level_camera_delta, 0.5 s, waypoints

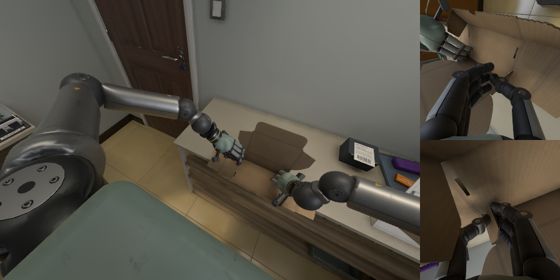R 310 618 288, 15 81 57, -76 -28 59, 0, tips 0 -6 141, 23 9 146, 0 7 147, -23 5 146. L 124 556 360, 67 71 -20, -65 70 31, 0, tips 0 8 144, 23 -2 146, 0 -7 147, -23 -2 146. Base. Head 30 50. Camera 1447, 0 77 64, 100 0 0

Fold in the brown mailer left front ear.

R500510500498500499500t500523486i500482492m500480491r500483492 L400510440492514503501t500497499i500500500m500503499r500501499 B500500500
